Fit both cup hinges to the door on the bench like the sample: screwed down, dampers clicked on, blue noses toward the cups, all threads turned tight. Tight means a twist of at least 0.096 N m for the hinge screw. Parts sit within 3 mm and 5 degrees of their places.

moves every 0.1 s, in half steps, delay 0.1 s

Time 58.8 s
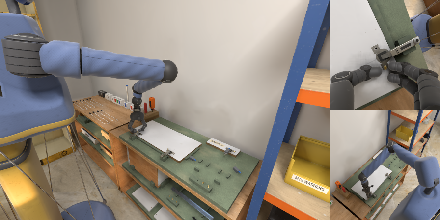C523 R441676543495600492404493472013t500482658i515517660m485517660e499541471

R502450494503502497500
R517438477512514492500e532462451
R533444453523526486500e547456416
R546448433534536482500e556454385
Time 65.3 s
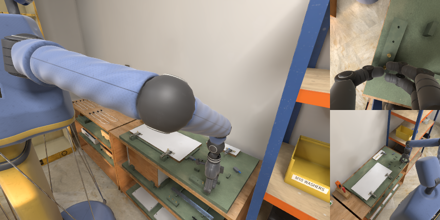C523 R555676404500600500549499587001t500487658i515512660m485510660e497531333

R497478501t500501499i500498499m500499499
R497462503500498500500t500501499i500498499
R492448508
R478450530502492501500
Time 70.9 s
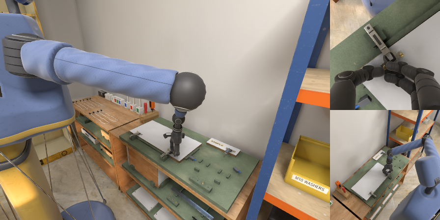C523 R514675474493600506489493599001t500487658i515511660m485509659e513537374

Rt500495500i500505500m500505500
Ri500505500m500506500
hold
Rm500503501
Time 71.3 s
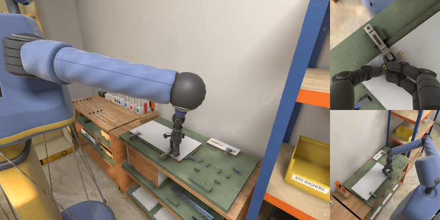C523 R514675474493600506489493599010t500482658i515516660m485514659e513537374

Rm500502501
hold
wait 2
R498474499
R501450494500502500500
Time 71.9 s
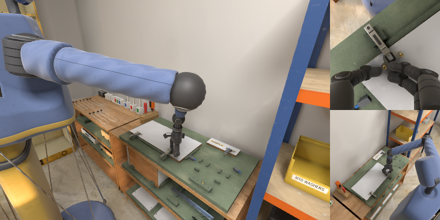C523 R514675474493600506489493599013t500481658i515518660m485517660e513537374

R513442475498508499500
R524450454498514499500e492470453
R535458432496518498500e487472440
R544464419496522498500e483472434
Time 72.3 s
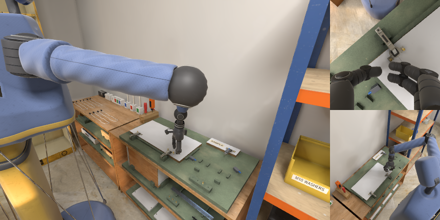C523 R518664467494600506496494600013t500481658i515518660m485517660e512532367

R546476413496524500500
R547482409496526498500
R547492409494526498500
R547496409494526498500
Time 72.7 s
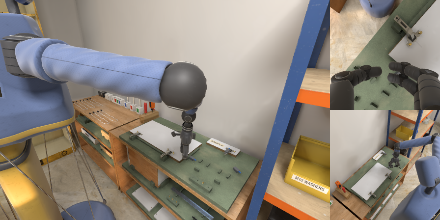C523 R528660448496600504514496599013t500481658i515518660m485517660e507527352

R547498409496526498500e476494449
R547500409497526497500e477490451
R549502410495526496500
R546506413495524496500
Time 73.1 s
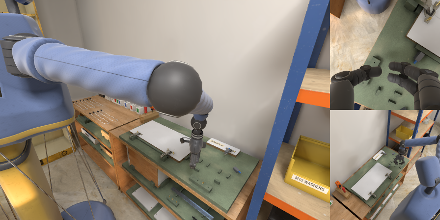C523 R539661429498600503533498595013t500481658i515518660m485517660e502525340

R544508419497522497500
R537514429497520497500
R525522452499514497500
R513528475498508499500
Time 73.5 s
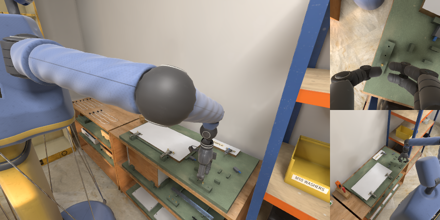C523 R548664412500600501547500588013t500481658i515518660m485517660e497526331

R502530490
R498530499e508510517
R497518501
hold
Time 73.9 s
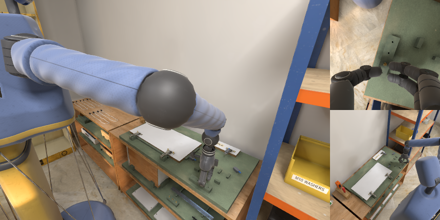C523 R549671410499600500549500587013t500481658i515518660m485517660e497528332

R496498500501500498500
R496496500
hold
hold
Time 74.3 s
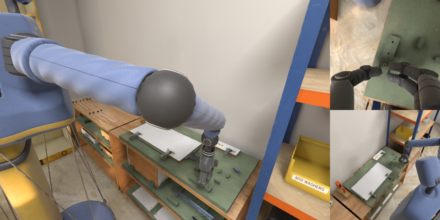C523 R549671410500600500549500587013t500481658i515518660m485517660e497528332

hold
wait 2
R497508501
R497520501
R497524501
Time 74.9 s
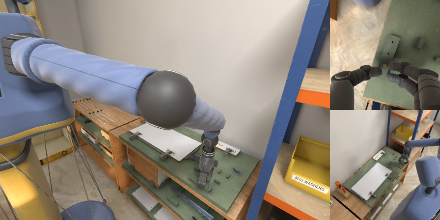C523 R549672410500600500549500587013t500481658i515518660m485517660e497528333

R499520502
hold
R497500501
Rt500505500i500496500m500495500
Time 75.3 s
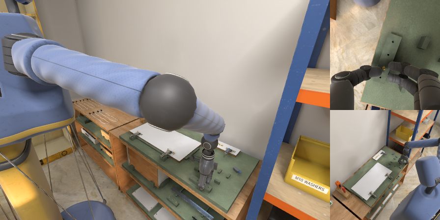C523 R549676410500600500549500587013t500482658i515517660m485517660e498530334

hold
Ri500495500
Rt500503501i500496501m500495501
Rt500503501i500496501
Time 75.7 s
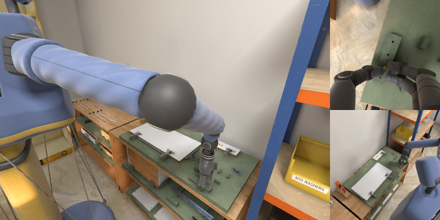C523 R549676410500600501549499587004t500486658i515513659m485512660e498530334

Rt500498500i500500501m500495500
Rt500499499i500500499m500500499
Rm500502499
Rt500502500i500498500m500501500
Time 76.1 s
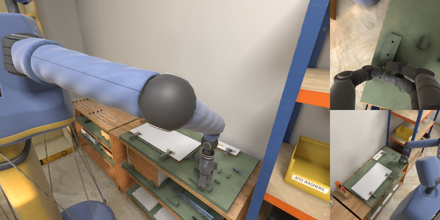C523 R549676411500600501549499587002t500486658i515512659m485508659e498530334

hold
hold
Ri500499500
hold
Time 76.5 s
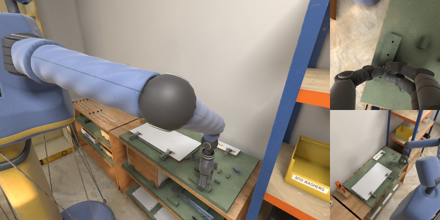C523 R549676410500600501549499587001t500487658i515511660m485509660e498530334

R496498498
R497494497
R497490497
R496484498
R495470502
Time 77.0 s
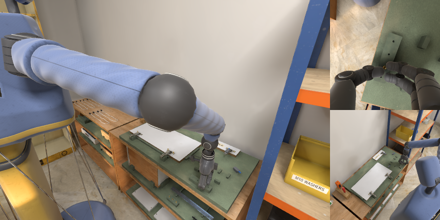C523 R549676410500600500549500587001t500487658i515511660m485509660e498530334

R496452505
R485446520500496500500
R463454545500492500500e510486513
R443468567499490502500
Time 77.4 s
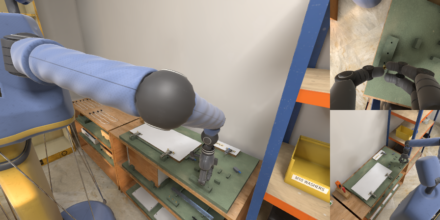C523 R548668411500600501548499588001t500487658i515511660m485509660e497527331

R435476581501488503500
R431484586501486503500
R428490587501484503500e524504545
R428494587502484501500
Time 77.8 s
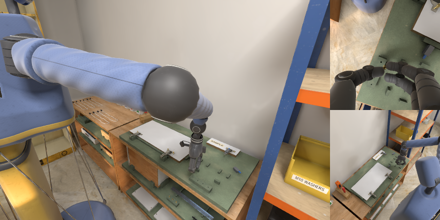C523 R535663427499600501540499592001t500487658i515511660m485509660e500527337

R428496587502486501500
R426498586501486503500
R427498589501486503500e526514566
R428498587501486503500e526510567
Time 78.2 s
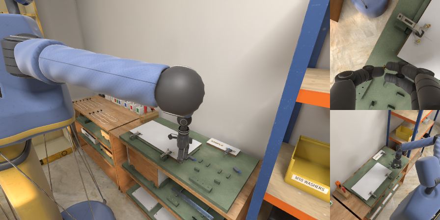C523 R521662446499600502530499595001t500487658i515511660m485509660e505529349

R429498585502486501500e523514569
R429498585502486501500e522514570
R428498587504484502500e520516576
R428496587504484502500e517518577
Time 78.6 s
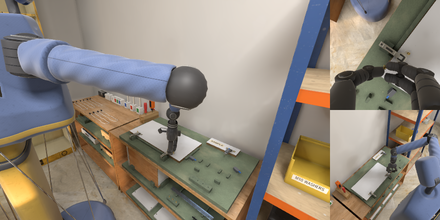C523 R506663464498600502520498598001t500487658i515511660m485509660e511531364

R428496587504486502500e515518582
R428498587502486501500e514518584
R428498587502486501500e511518592
R428498587501486503500e508520588
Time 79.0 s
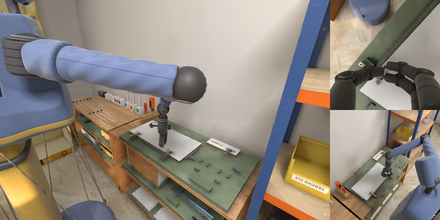C523 R492663482497600504509497600001t500487658i515511660m485509660e515534383

R428496587504486502500e504514593
R429498585504486502500
R429498585502486501500
R429498585502488501500
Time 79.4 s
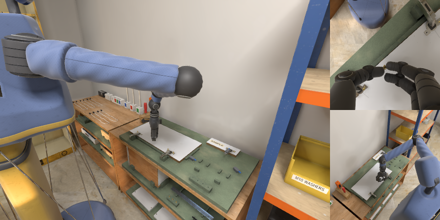C523 R477663501495600505498495600001t500487658i515511660m485509660e516537403

R428498587502488501500e490514600
R428500587502492501500
R428500587502494501500
R433502580
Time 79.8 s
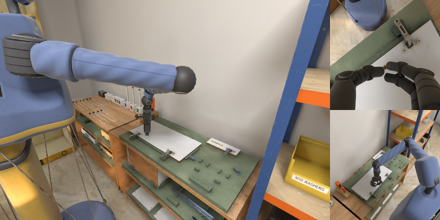C523 R462663519494600505490495599001t500487658i515511660m485509660e514541426

R443504567502500501500e480516572
R460512548
R483522523502500501500
R498530506
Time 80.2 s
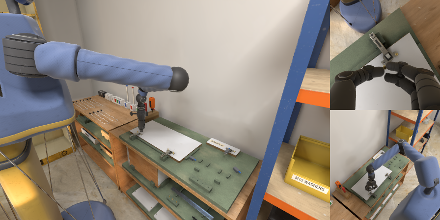C523 R451665533494600505490494599001t500487658i515511660m485509660e510545442

R506532496
R506524496
R503510497
hold
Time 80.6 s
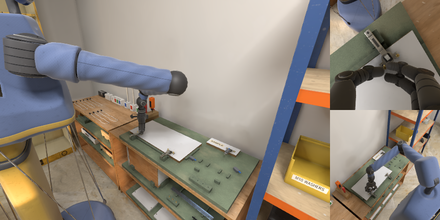C523 R452671534493600506489493599001t500487658i515511660m485509660e509549442

R496498500
hold
hold
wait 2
R498500499
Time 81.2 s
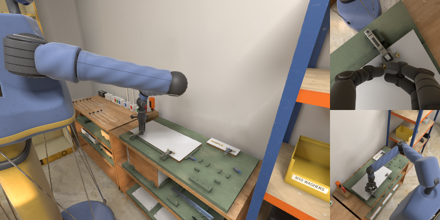C523 R452672534493600506489493599001t500487658i515511660m485509660e509549441

hold
R497498501
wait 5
R499500497
R499504497
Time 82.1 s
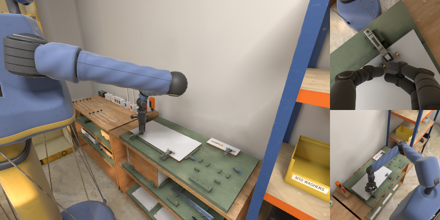C523 R452672534493600506489493599001t500487658i515511660m485509660e509549441

R500504496
R498504495
R499504497
R499506502
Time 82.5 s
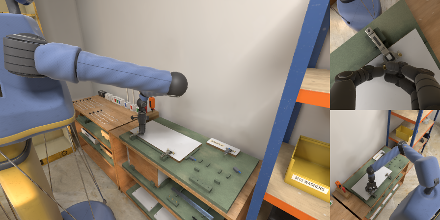C523 R452673533493600506489493599001t500487658i515511660m485509660e509550440

R501506503
R499506502
R499504502
R499504502
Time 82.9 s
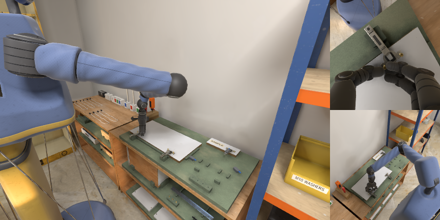C523 R453675533493600506489493599001t500487658i515511660m485509660e508551440

hold
hold
Rt500501499
hold
hold
R498498499
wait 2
